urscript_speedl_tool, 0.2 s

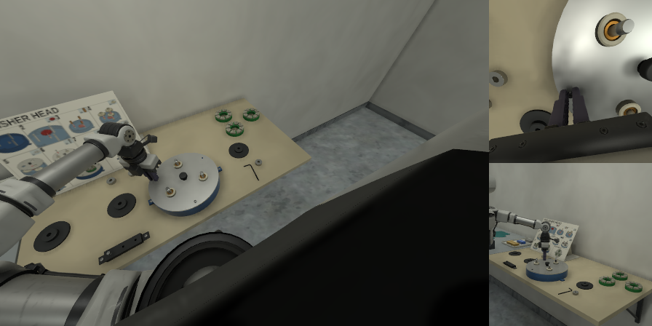R -357 539 347, 0 100 0, 99 0 -12, 8. Base. Camera 602, 0 79 61, 100 0 0

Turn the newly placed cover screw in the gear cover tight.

speedl(in_tool([0.000, 0.000, 0.000, 0.00, 0.03, 2.05]), a=5)
rq_move(255)
set_base([0.000, 0.000, 0.00])
